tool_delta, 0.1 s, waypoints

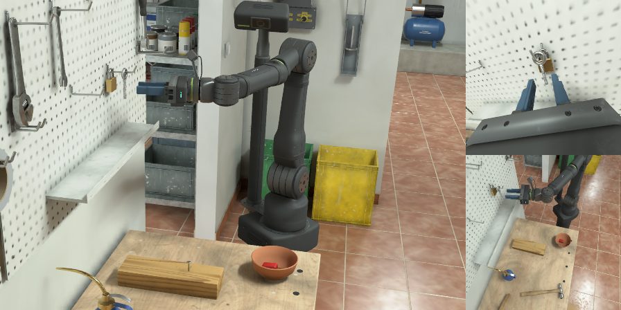R -224 453 1636, -100 0 -3, -3 0 100, 34. Camera 1862, 1 36 93, 100 -4 0

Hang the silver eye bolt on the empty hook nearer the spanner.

R496501527501500501500
